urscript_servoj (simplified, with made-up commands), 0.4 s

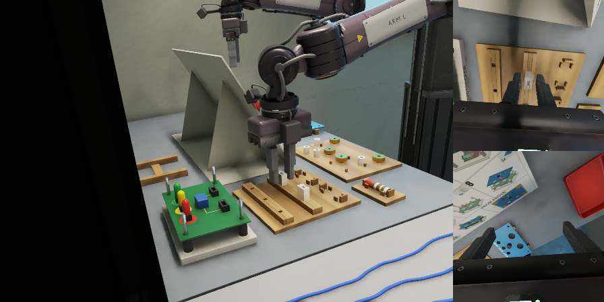R joints 0 -7 -9 106 -22 -108 31, 429 -111 212, 0 0 -100, 0 -100 0, 110. L joints -19 -3 25 97 -23 -77 -61, 315 341 39, 0 0 -100, -86 -51 0, 24. Torso joints 930. Base. Camera 334 938 322, 13 -93 -36, -99 -10 -9
right: servoj([-0.0005, -0.1205, -0.1621, 1.8514, -0.3873, -1.8929, 0.5325])
right: rq_move(0)
left: servoj([-0.3240, -0.0520, 0.4293, 1.6864, -0.3998, -1.3519, -1.0712])
left: rq_move(199)
set_torso([0.930])
set_base([0.000, 0.000, 0.0000])

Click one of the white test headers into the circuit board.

left: servoj([-0.3194, -0.0491, 0.4291, 1.6730, -0.3974, -1.3454, -1.0698])
left: rq_move(255)
set_base([0.000, 0.000, -0.0002])
